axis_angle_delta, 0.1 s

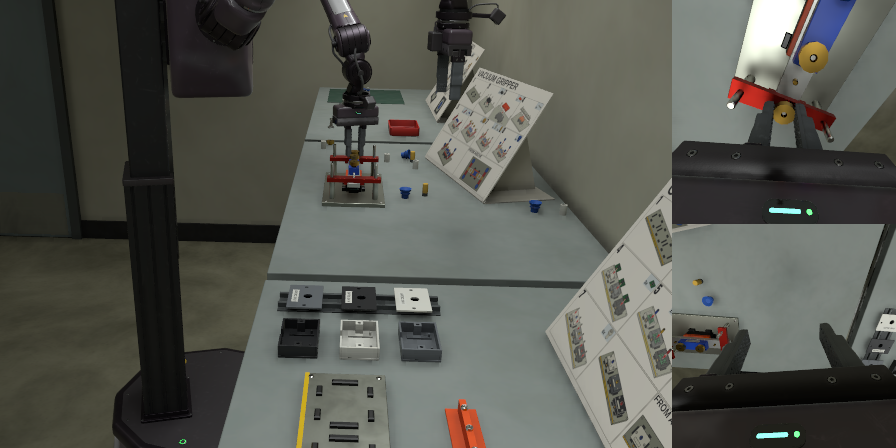R 494 -350 1155, 0 0 -100, -10 -100 0, 79. L 412 42 929, 0 0 -100, -100 -4 0, 22. Base. Camera -57 -1633 1390, 23 91 -36, 97 -24 2

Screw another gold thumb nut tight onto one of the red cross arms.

right position: 0.0 0.0 0.0
left position: 0.0 -0.1 -0.1; rotation: -0.02 0.01 -1.00 26.5; gripper: 0.0
base: 0.0 0.0 0.0
